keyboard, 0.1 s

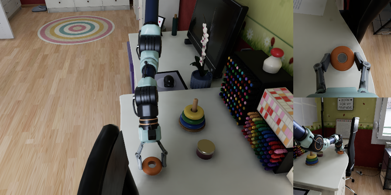R 20 659 452, 8 79 -61, -99 0 -14, 69. Camera 705, 0 63 78, 100 0 0

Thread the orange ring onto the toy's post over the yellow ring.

> d11 r12 w16 q1 x19
